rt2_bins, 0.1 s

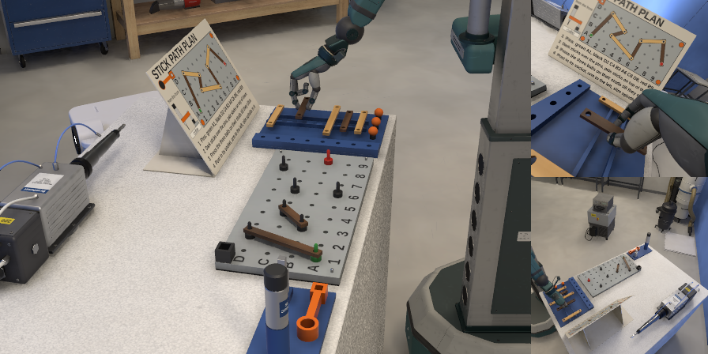R -45 621 961, -26 6 -96, 22 98 0, 5, tips 15 32 124, 16 60 125, 7 44 64. Base. Camera -1894 616 1774, 87 5 -49, 4 -100 -4

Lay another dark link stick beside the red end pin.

0 128 128 136 128 128 128 255 128 128 128 128 128 128 128 128 127 128 128 128
